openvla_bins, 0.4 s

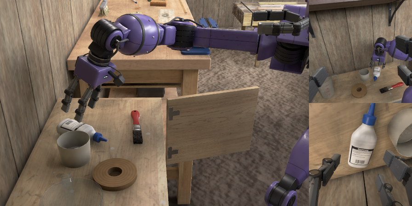R -221 12 1062, -37 80 48, -48 28 -83, 81. L 212 -184 726, -98 -3 20, 19 -56 81, 128. Camera 1423, 0 -88 -48

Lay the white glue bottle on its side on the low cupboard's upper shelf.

112 161 148 128 126 128 161 128 128 128 128 128 128 255
